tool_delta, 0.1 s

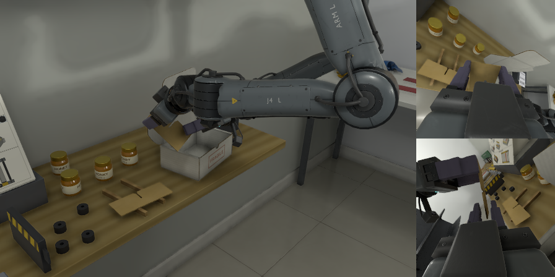R -48 465 954, -79 10 -61, -46 57 68, 25. L -121 410 935, -46 57 68, 54 -43 72, 65. Base. Camera 660, 1 46 89, 100 -3 0

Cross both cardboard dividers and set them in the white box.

R500499500500500500475 L500500500500500500499 B500500500
